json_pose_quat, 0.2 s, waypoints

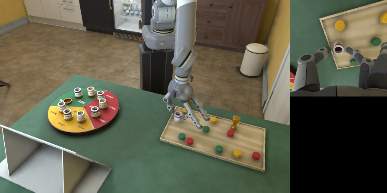R 582 -49 63, 0 0 -100, 75 66 0, 46, tips 0 -35 176, 30 125 157, 0 34 178, -30 123 159. Base. Camera 1351 -338 769, -78 14 -60, 18 98 -1
{"arm": {"position": [0.582, -0.049, 0.063], "rotation": [0.000, 0.414, 0.910, 0.000], "gripper": 0.046, "thumb": [0.000, -0.035, 0.176], "index": [0.030, 0.125, 0.157], "middle": [0.000, 0.034, 0.178], "ring": [-0.030, 0.123, 0.159]}, "base": [0.000, 0.000, 0.000]}

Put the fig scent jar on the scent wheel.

{"arm": {"position": [0.582, -0.049, 0.054], "rotation": [0.001, 0.413, 0.911, 0.001], "thumb": [0.000, -0.036, 0.176], "index": [0.030, 0.126, 0.156], "ring": [-0.030, 0.125, 0.157]}}
